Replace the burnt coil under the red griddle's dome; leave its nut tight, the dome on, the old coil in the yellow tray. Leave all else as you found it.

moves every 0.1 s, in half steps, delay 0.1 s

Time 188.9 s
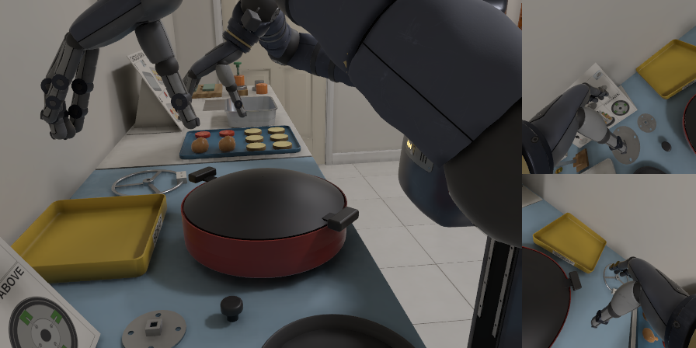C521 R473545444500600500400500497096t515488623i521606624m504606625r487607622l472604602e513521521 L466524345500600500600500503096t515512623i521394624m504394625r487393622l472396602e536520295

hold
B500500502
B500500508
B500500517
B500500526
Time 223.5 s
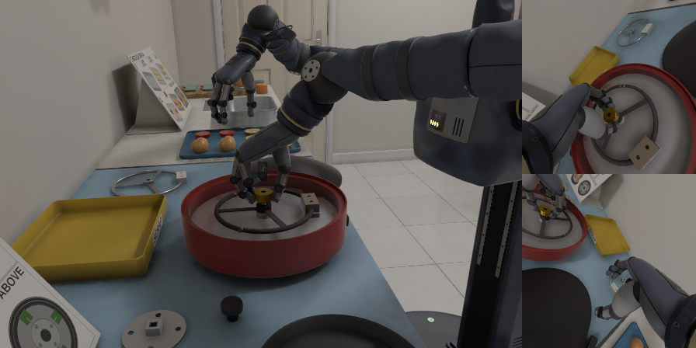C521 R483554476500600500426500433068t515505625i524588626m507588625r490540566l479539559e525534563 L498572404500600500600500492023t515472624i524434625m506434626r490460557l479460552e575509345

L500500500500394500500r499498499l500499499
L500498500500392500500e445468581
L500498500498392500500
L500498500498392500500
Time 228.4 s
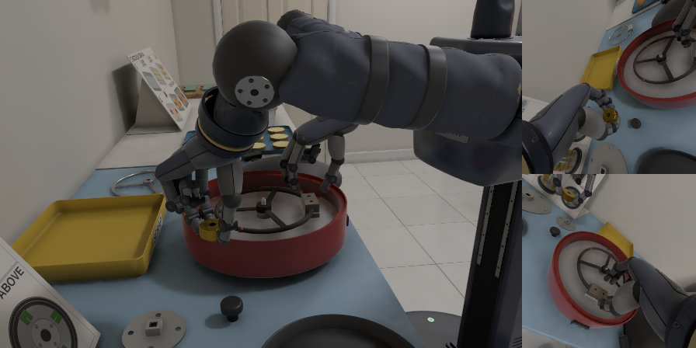C521 R518571407484599499402484492036t515521625i523572626m507572625r490540566l478539559e517512482 L483560354500600500570500428023t514473624i523435625m507434625r490457555l478459551e575525340

R500528500
R500522500
R500512502
hold
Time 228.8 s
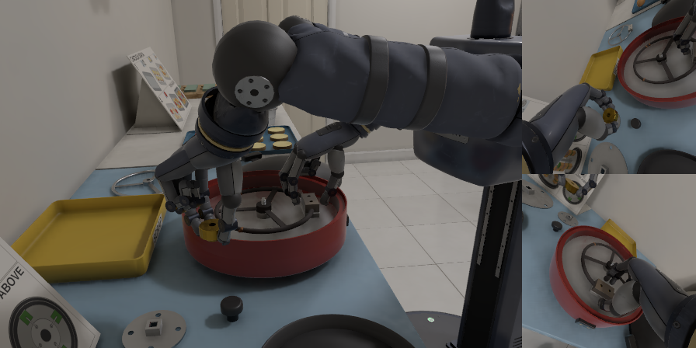C521 R518576407484599499402484492036t515521625i523572626m507572625r490540566l478539559e517514482 L483560354500600500570500428023t514473624i523435625m507434625r490457555l478459551e575525340

R500500500
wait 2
Lt502484496m499510496
hold
R500500500
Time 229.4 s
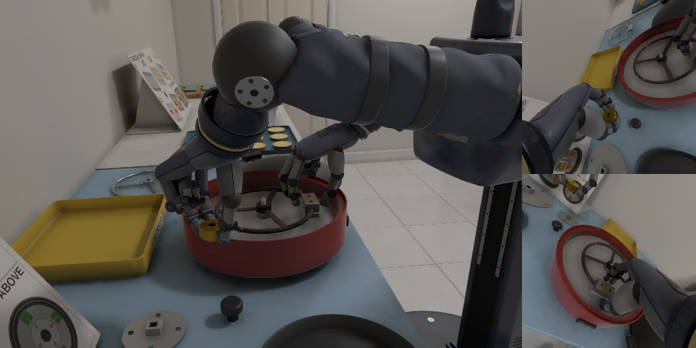C521 R518576407484599499402484492036t515521625i523572626m507572625r490540566l478539559e517515481 L483560354500600500570500428023t515473624i523435625m506434625r490457555l478459551e575525340

hold
hold
Rt500507500i500493500m500495500
hold
Rt500507500i500493500m500495500
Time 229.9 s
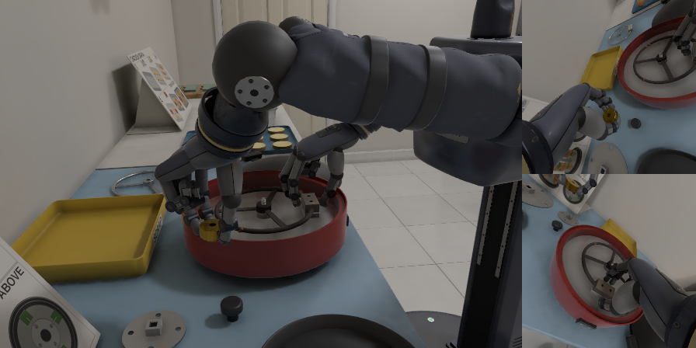C521 R517576407484599499402484492027t515526625i523567626m507569625r490540566l478539559e517515481 L483560354500600500570500428023t515473624i523435625m506434625r490457555l478459551e575525340

Rt500506499i500493499m500495500
Ri500498499m500495500
Rt500500499m500495500
Rt500505499i499495499m500498499
Rt501517495i499489497m499494497r500500498l501500498
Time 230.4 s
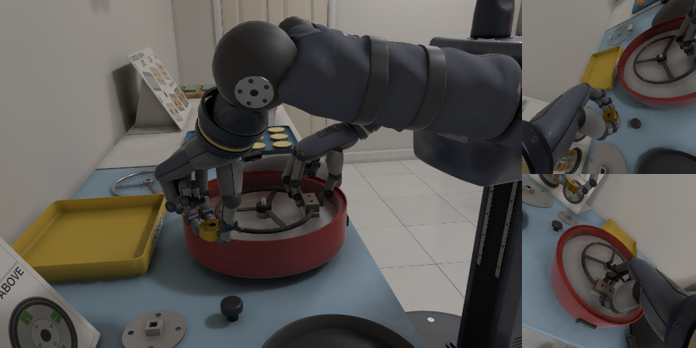C521 R517576407484599499402484492021t515528624i524564626m507564625r490540566l478539559e517515481 L483560354500600500570500428023t515473624i523435625m506434625r490457555l478459551e575525340

Rt502527491i498485496m499489495r500500497
Rt503529489i498484495m499488495l501501497
R500492500r500500497
R500480500r500500497l501500498
R500468500i497484494l500500498
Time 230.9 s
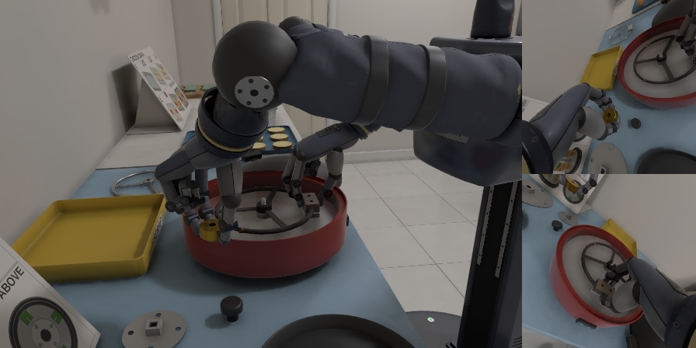C521 R517575407484599499402484492019t515530624i524563626m506564625r490541562l479540556e517514482 L483560354500600500570500428023t515473624i523435625m506434625r490457555l478459551e575525340

R502464502i497483494m500487494r500500497l500500498 Lt500484495i500506499
R502460502
R500456500r500501497l500501498
R500464500
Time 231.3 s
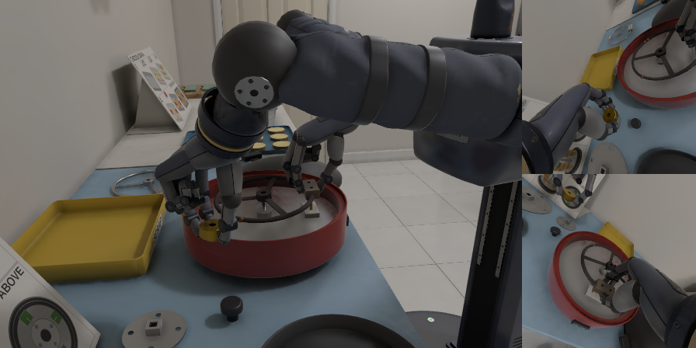C521 R518568407485599499402485492018t515530624i524564626m507564625r490540559l479540554e518510483 L483560354500600500570500428023t515473624i524435625m506434625r490457555l478459551e575525340

R500480500
Rr500501498l500501498
hold
R502500500
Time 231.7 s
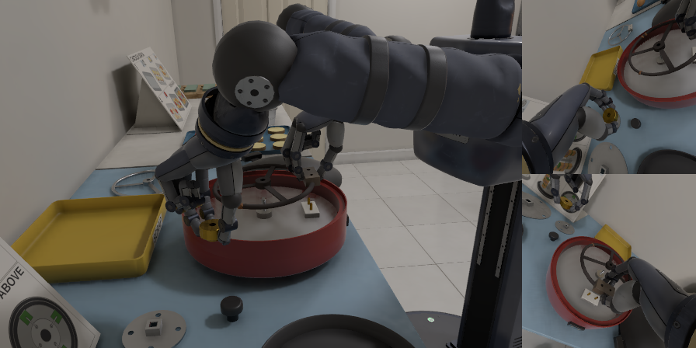C521 R517564407485599499402485492018t515530624i524564626m507564625r490542556l478542551e518508484 L483560354500600500570500428023t514473624i524435625m506434625r490457555l478459551e575525340

Rr499501499
hold
R502500502
hold
hold
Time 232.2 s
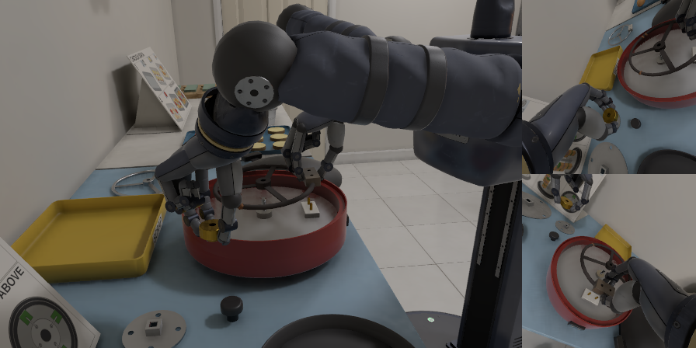C521 R518564407485599499402485492018t515530624i524564626m507564625r490543556l478542551e518509483 L483560354500600500570500428023t514473624i524435625m506434625r490457555l478459551e575525340

hold
R478498503
R454498505500496502500
R427498509498494502500
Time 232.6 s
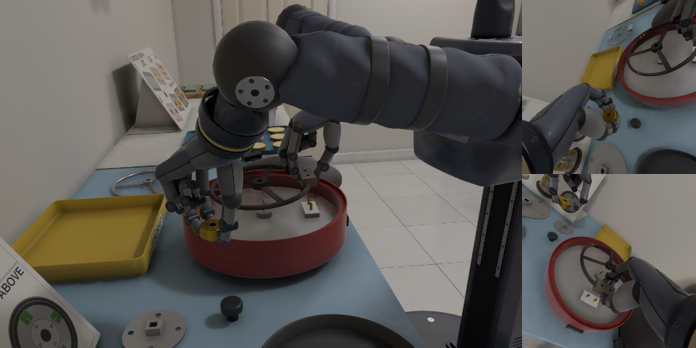C521 R513564408484599499402484491018t515530624i524563626m507564625r490543556l478542551e517509486 L483560354500600500570500428023t514473624i524435625m506434625r490457555l478459551e575525340

R409498510498492502500
R401498512498492502500
R399498511498490502500
R399496511498490502500t504527490
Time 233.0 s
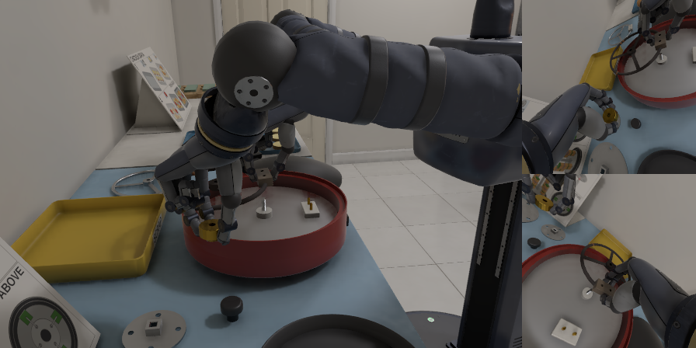C521 R492564410484599497403484484018t515530624i524563626m507564625r490543556l478542551e513512495 L483560354500600500570500428023t514473624i524435625m506434625r490457555l478459551e575525340

R399498513500492502500
R399498513500492504500
R399498511498490504500
R399498511498490504500
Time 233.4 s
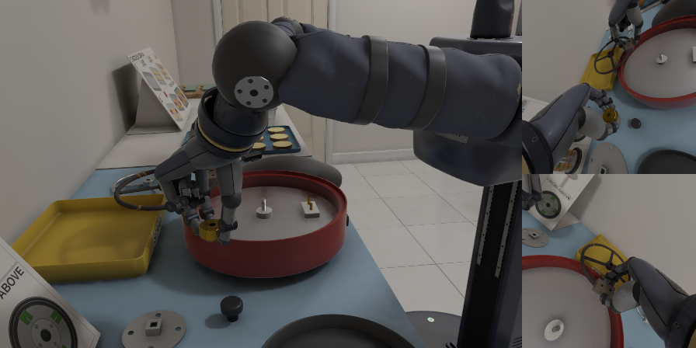C521 R470564412484599496404483478018t515530624i524563626m507564625r490543556l478542551e511516501 L483560354500600500570500428023t514473624i524435625m506434625r490457555l478459551e575525340

R399496511498490502500
R399496509498492502500
R399498509498492504500
R411506508496490504500
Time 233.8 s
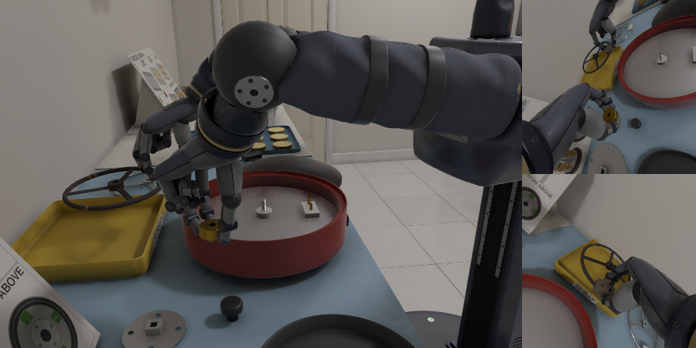C521 R447565415483598494406483472018t515530624i524563626m507564625r490543556l478542551e510521500 L483560354500600500570500428023t514473624i524435625m506434625r490457555l478459551e575525340

R425518507496490504500
R450534505498492502500
R472546502498492502500
R490548497498492502500
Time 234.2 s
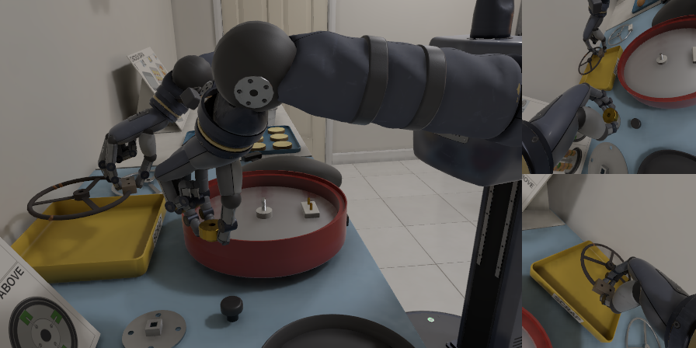C521 R435572416483598492408482466018t515530624i524563626m507564625r490543556l478542551e509528497 L483560354500600500570500428023t514473624i524435625m506434625r490457555l478459551e575525340

R498542500498494504500
R502522500
R502506500t505527490m498486494
hold
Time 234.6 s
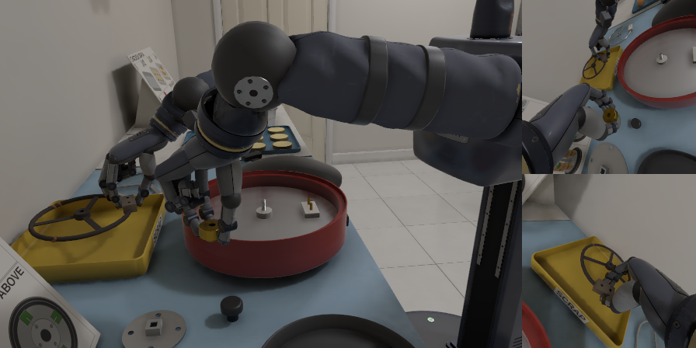C521 R435578416482598491409480463019t515530624i524563626m507564625r490543556l478542551e509531498 L483560354500600500570500428023t514473624i524435625m506434625r490457555l478459551e575525340

R502498500500500500500
Lt502484496i498506498
hold
R500496500
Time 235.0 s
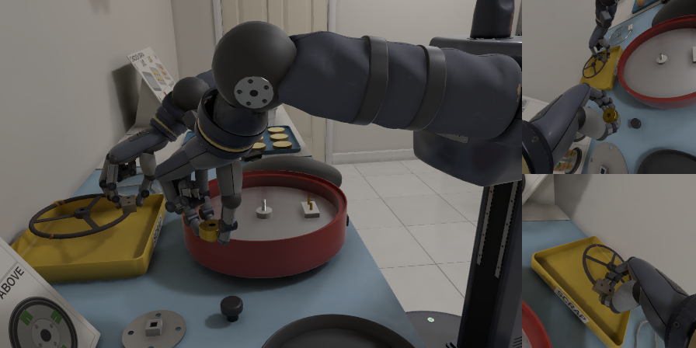C521 R435578416483598491409481463018t517530624i524564626m506563625r490543556l478542551e509531498 L483560354500600500570500428023t515473624i523435625m506434625r490457555l478459551e575525340

hold
R502500500
R502518498502494502500
R502536498504488502500t502527490m500488494
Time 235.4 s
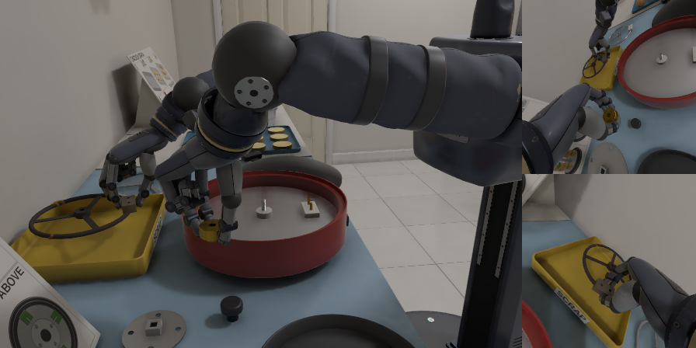C521 R435579416483598491410480462018t517530624i524564626m506563625r490543556l478542551e508532498 L483560354500600500570500428023t515473624i523435625m506434625r490457555l478459551e575525340

R500544500502490500500
R500542500
R502532500
R502522500
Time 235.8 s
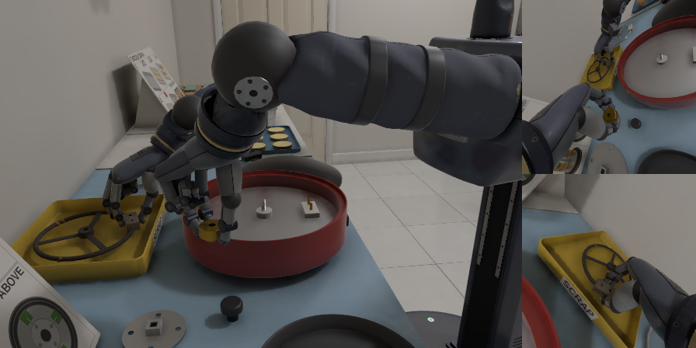C521 R435589415483598492411481457018t516530624i524564626m506563625r490543556l478542551e508536498 L483560354500600500570500428023t515473624i523435625m506434625r490457555l478459551e575525340

R500510500
Lt500484495
hold
hold
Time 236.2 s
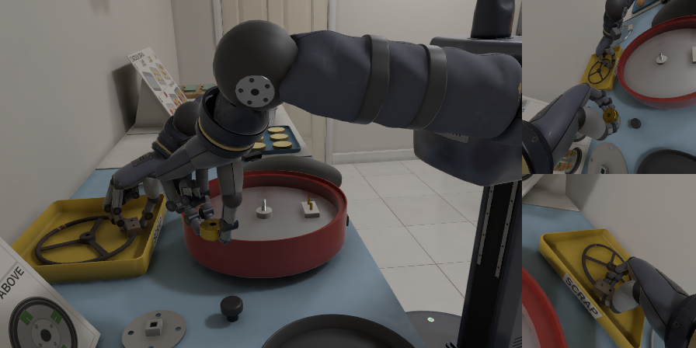C521 R435589415483598491411481457018t516530624i524564626m506564625r490543556l478542551e508537498 L483560354500600500570500428023t515473624i523435625m506434625r490457555l478459551e575525340

Rt501514496i499491497m500493497
R500500502t501500500i500499500m500499500
Rt500498500i500501500m500501500
R500496500t500497500i500502500m500502500
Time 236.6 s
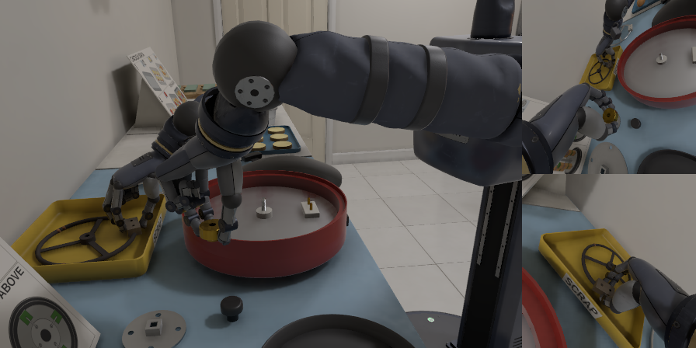C521 R435589416483598491411481457021t516529624i524565626m506565626r490543556l478542551e508537498 L483560354500600500570500428023t514473624i523435625m506434625r490457555l478459551e575525340

R500478500t500496500i499503499m500503499
R500456500t500492500i499509499m500508499r500499502l500499501
R500436500t499494500i500507499m500506500r501497503l501497503
R502426502500502500500i500504500r500498506l501498505
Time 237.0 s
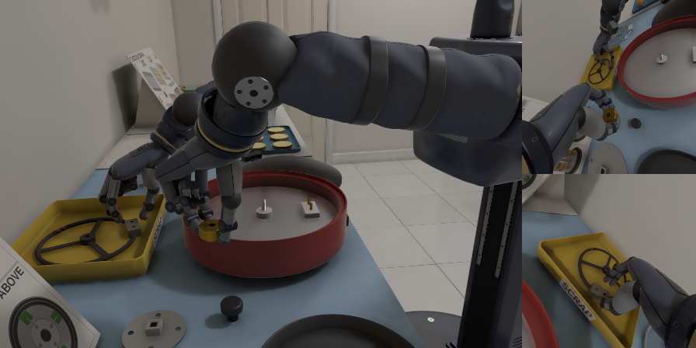C521 R435581415483598491412481457035t516522624i523573625m506572625r490541558l478540552e508533499 L483560354500600500570500428023t514473624i523435625m506434625r490457555l478459551e575525340

R503422514500506500500r500499504
R506430530502506498500i500499500r500500503l500500502
R510456557502506498500r500500502l500500502
R515480581500506498500r500500502
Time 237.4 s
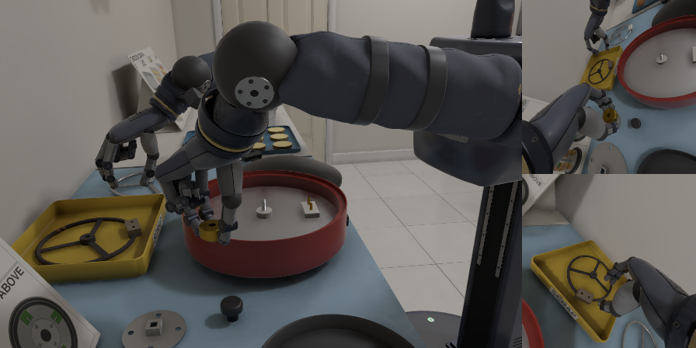C521 R437567422483598493410482461037t515521624i524572625m506573625r490540562l478539556e509525505 L483560354500600500570500428023t514473624i523435625m506434625r490457555l478459551e575525340

R516494597500508498500r500500502
R517500601500506498500r500500502l501500502
R517500601500506498500r500500502
R517500601500506498500r500500502l500500502
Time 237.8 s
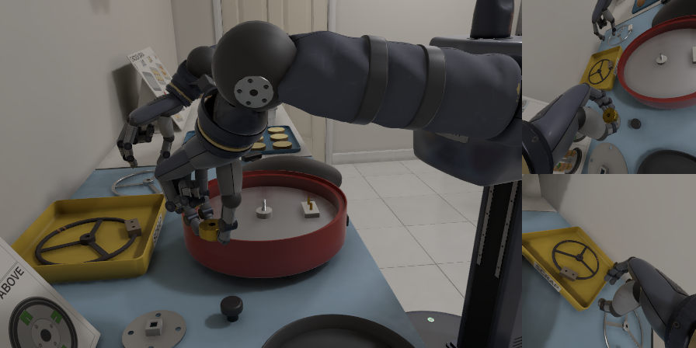C521 R440567444483598493408482466037t515521624i524572625m506573625r490540565l479539558e510523527 L483560354500600500570500428023t514473624i523435625m506434625r490457555l478459551e575525340

R518500599502506498500l500500501
R517500601502506498500
R518500599500506498500
R518504595500508498500
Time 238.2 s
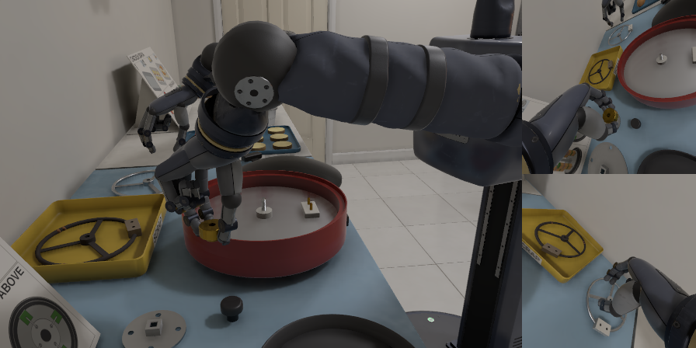C521 R444567465484599495406483470037t515521624i524572625m506573625r490540566l479539559e516524546 L483560354500600500570500428023t514473624i523435625m506434625r490457555l478459551e575525340

R515514581500508498500
R510528563502506498500
R506546538502506498500
R505556520500506498500
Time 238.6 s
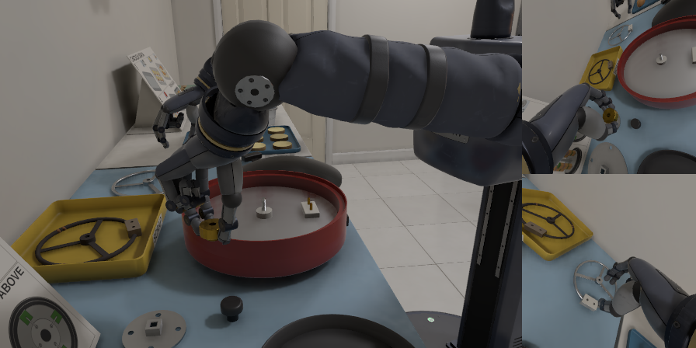C521 R446573479484599496405484475037t515521624i524572625m506573625r490540566l479539559e521527556 L483560354500600500570500428023t514473624i523435625m506434625r490457555l478459551e575525340

R501554508500504498500
R500544502500504500500
R500524500
R502508500
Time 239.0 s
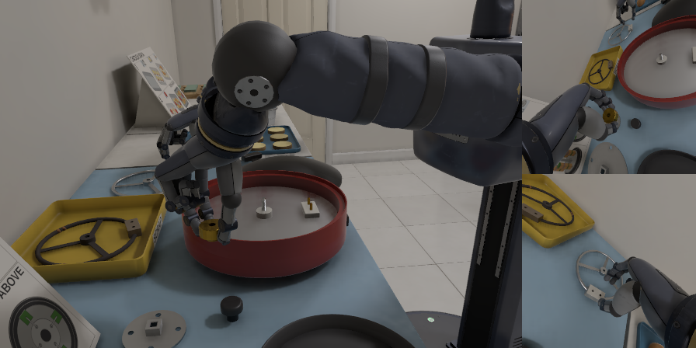C521 R447582481485599496404484478037t515521624i524572625m506573625r490540566l479539559e521531557 L483560354500600500570500428023t514473624i523435625m506434625r490457555l478459551e575525340

hold
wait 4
R498498500
hold
hold
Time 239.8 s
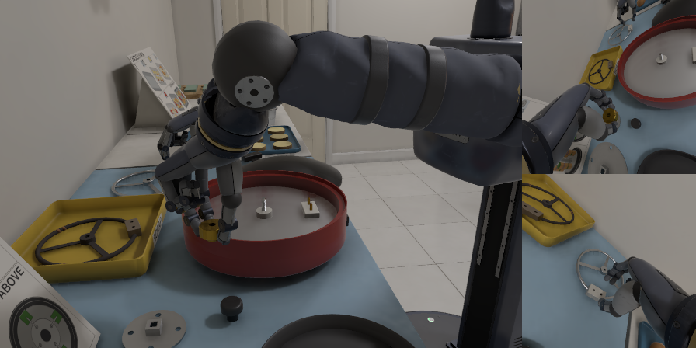C521 R446582481485599496404484478037t515521624i524572625m506573625r490540566l479539559e521531557 L483560354500600500570500428023t514473624i523435625m506434625r490457555l478459551e575525340

hold
R498512500
R498524500
R498530500
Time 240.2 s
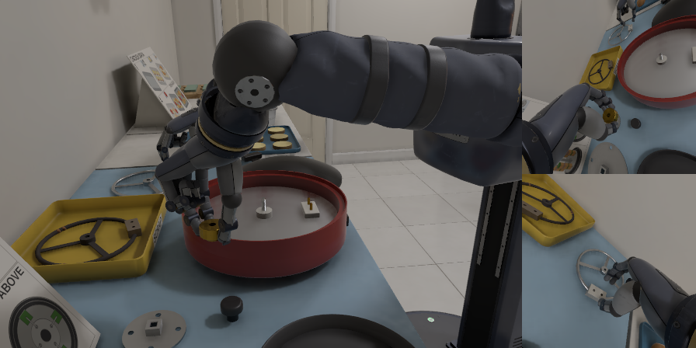C521 R446584480485599496404484478037t515521624i524572625m506573625r490540566l479539559e520532556 L483560354500600500570500428023t514473624i523435625m506434625r490457555l478459551e575525340

R498530502e498504498
R498528502
R500522500
Lt500485496
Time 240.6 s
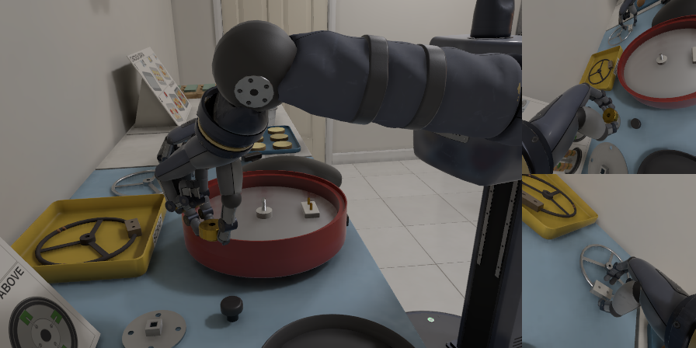C521 R446590481484599496404484478037t515521624i524572625m506573625r490540566l479539559e520534556 L483560354500600500570500428023t514473624i523435625m506434625r490457555l478459551e575524340

R500504500
hold
hold
Rt500503500i500496500m500496500
Rt500504500i500495500m500495500
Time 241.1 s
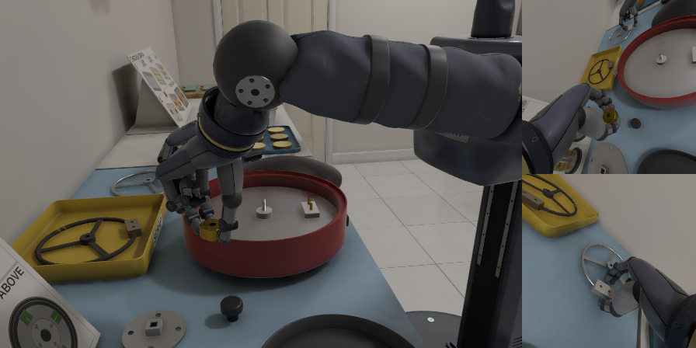C521 R446590480485599496404484478036t515521624i524572625m506573625r490540566l479539559e520534556 L483560354500600500570500428023t514473624i523435625m506434625r490457555l478459551e575524340

Rm500495500
Rt500504500i500495500m500495500
Ri500495500m500495500
Rt500504500i500495500m500495500
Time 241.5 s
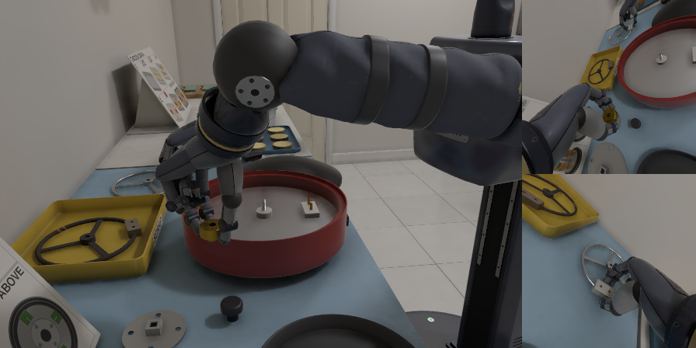C521 R446590480485599496404484478026t515525624i524566625m506566625r490540566l479539559e520534556 L483560354500600500570500428023t514473624i523435625m506434625r490457555l478459551e575524340

Rt500504500i500495500m500495500
Rt500501500i500501500m500500499
Rt501509498i499495499m500495498r500500499l500500499
Rt502520494i498490497m499491496r500500497l501500497
R500502502t503528490i498486495m499486494
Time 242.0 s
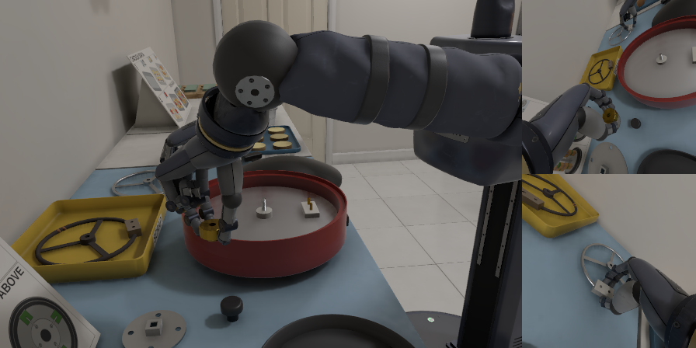C521 R446591480485599496404484478020t515528624i523562626m506563625r490540565l479539558e520534556 L483560354500600500570500428023t514473624i523435625m506434625r490457555l478459551e575524340

R500490502r500500497l501501497
R500478502i498486495m499486494r500500497l501500498
R500468500500500500500l500500498
R502466500r500500497l500500498
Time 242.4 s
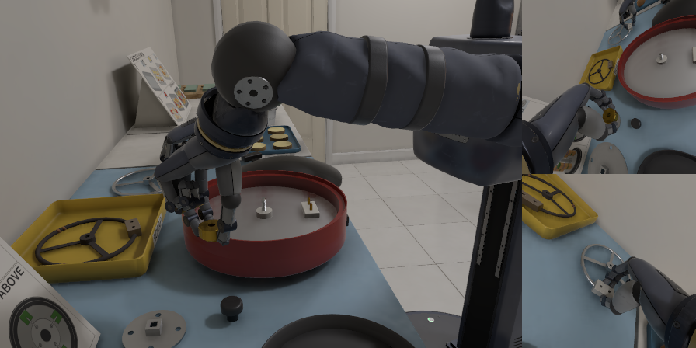C521 R446587481485599496404485478019t515529624i523562625m506562625r490540561l479539555e520532556 L483560354500600500570500428023t514473624i523435625m506434625r490457555l478459551e575524340

R502464498
R500466498r500501497l500501498
R500476500
hold
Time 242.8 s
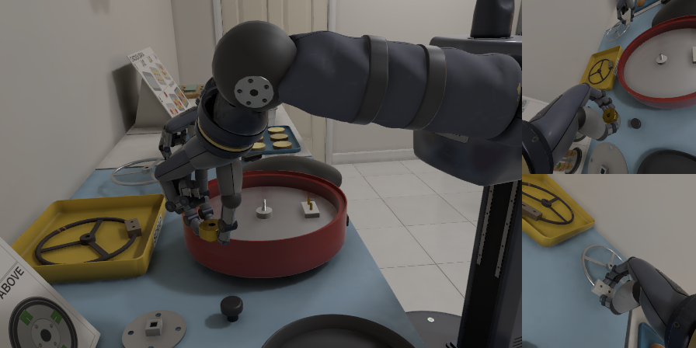C521 R446581481485599497404485478019t515529624i523562625m506562625r490540558l479540553e520530556 L483560354500600500570500428023t514473624i523435625m506434625r490457555l478459551e575524340

Rr500501498l500501498
hold
R500496500500500502500
R500476500t502526491r499502499l500501500
R502452500
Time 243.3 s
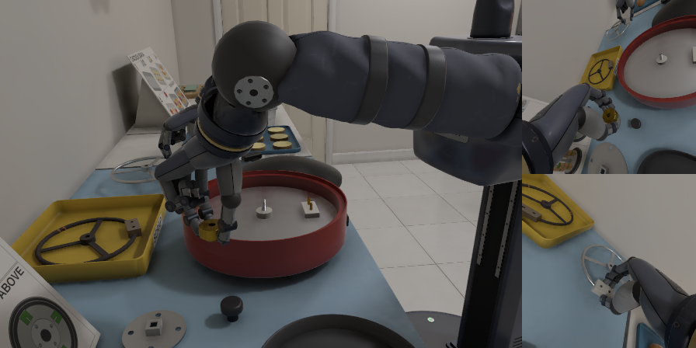C521 R446580481485599497404485478019t515529624i523562625m506562625r490541556l478541551e521529556 L483560354500600500570500428023t514473624i523435625m506434625r490457555l478459551e575524340

R508434495500500502500
R515426487500500504500
R528436472500502504500
R543454457
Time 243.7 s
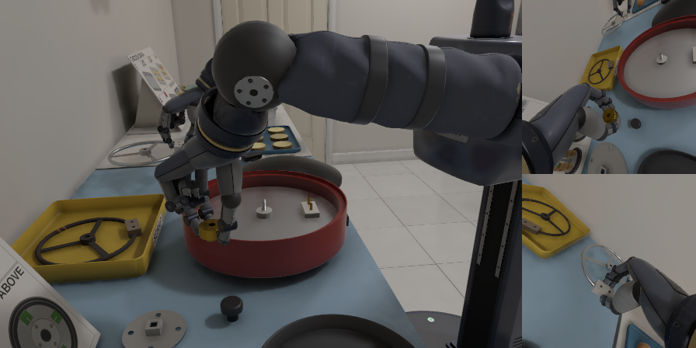C521 R448567479483599496404483478019t515529624i523562625m505562625r490543556l478542551e521525555 L483560354500600500570500428023t514473624i523435625m506434625r490457555l478459551e575524340

R556474441500502500500e490474471
R565490432500504500500e486472463
R571498426500504500500e481480455
R573498427500504500500e479482449
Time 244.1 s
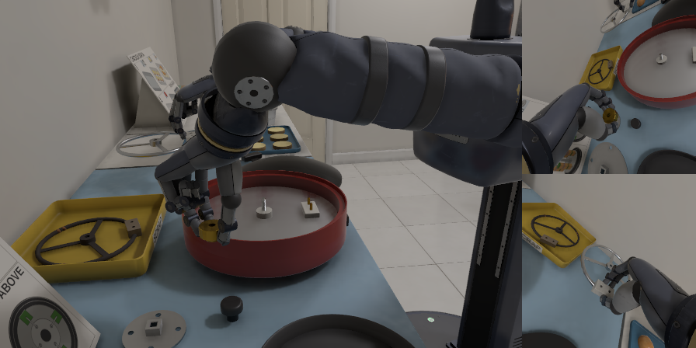C521 R460562466483598497403483481019t515529624i523562625m505562625r490543556l478542551e518519548 L483560354500600500570500428023t514473624i523435625m506434625r490457555l478459551e575525340

R573500427500504500500
R571498426500504502500
R571498426
R573498427500504500500
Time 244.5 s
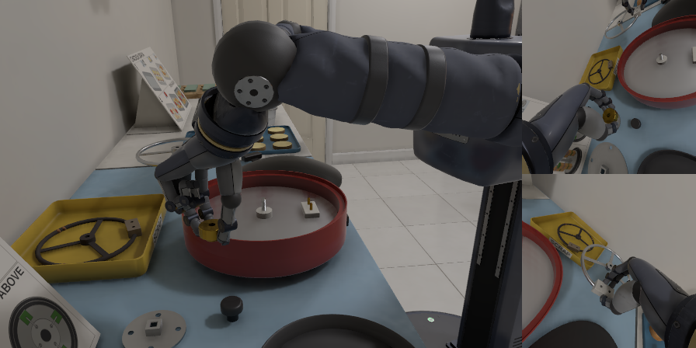C521 R476562450482598497403482484019t514529624i523562625m505562625r490543556l478542551e514516534 L483560354500600500570500428023t514473624i523435625m506434625r490457555l478459551e575525340

R573498427
R573498425500504500500
R571498424500504500500
R571498426500504500500
